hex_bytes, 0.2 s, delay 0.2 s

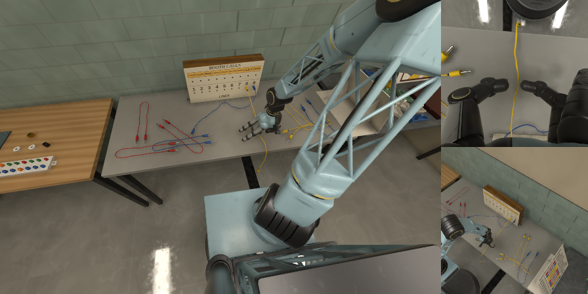R 243 720 544, 0 100 7, -98 1 -19, 21, tips 0 -23 158, 30 123 159, 0 21 160, -30 125 157. Base. Camera 781, 0 85 53, 100 0 0

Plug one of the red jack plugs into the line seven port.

89C7F98817C381381ADDE800800800800800800800800800800800800800800800
